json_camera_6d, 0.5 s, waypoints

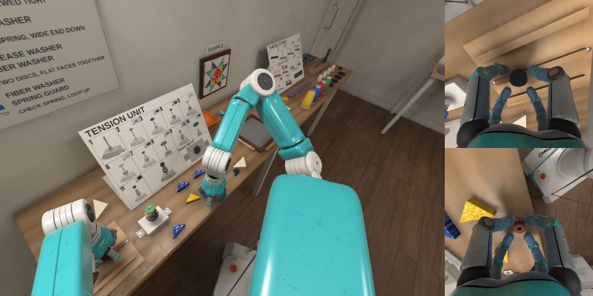R -37 180 729, -10 68 73, -26 69 -68, 30, tips 0 -21 123, 22 0 123, 0 22 124, -22 0 123. L -327 293 554, -10 69 72, -32 66 -68, 43, tips 0 28 123, 29 0 123, 0 -28 123, -28 0 123. Camera 676, 10 -68 -73
{"right": {"position": [-0.037, 0.180, 0.729], "rotation": [0.961, 0.254, -0.106, -0.257, 0.689, -0.678], "gripper": 0.030, "thumb": [0.000, -0.021, 0.123], "index": [0.022, 0.000, 0.123], "middle": [0.000, 0.022, 0.124], "ring": [-0.022, 0.000, 0.123]}, "left": {"position": [-0.327, 0.293, 0.554], "rotation": [0.942, 0.298, -0.151, -0.318, 0.661, -0.680], "gripper": 0.043, "thumb": [0.000, 0.028, 0.123], "index": [0.029, 0.000, 0.123], "middle": [0.000, -0.028, 0.123], "ring": [-0.028, 0.000, 0.123]}}

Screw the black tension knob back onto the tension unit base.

{"right": {"position": [-0.038, 0.187, 0.736], "rotation": [0.962, 0.253, -0.102, -0.253, 0.690, -0.679], "gripper": 0.028, "thumb": [0.000, -0.019, 0.123], "index": [0.019, 0.000, 0.123], "middle": [0.000, 0.019, 0.123], "ring": [-0.020, 0.000, 0.123]}, "left": {"position": [-0.327, 0.300, 0.563], "rotation": [0.942, 0.300, -0.151, -0.319, 0.661, -0.679], "gripper": 0.039, "thumb": [0.000, 0.024, 0.123], "index": [0.025, 0.000, 0.123], "middle": [0.000, -0.024, 0.123], "ring": [-0.024, 0.000, 0.124]}}
